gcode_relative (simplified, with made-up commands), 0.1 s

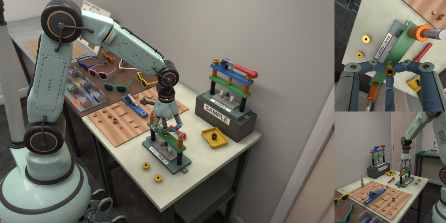R 347 -162 130, -2 0 -100, 100 3 -2, 19, tips 0 -19 132, 16 8 131, -15 7 132. Base. Camera -127 -754 813, 50 61 -61, 78 -63 0

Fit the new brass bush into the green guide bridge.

G91 G1 X-0.2 Y0.1 Z-2.0 A0.0 B0.0 C0.0 S3.8
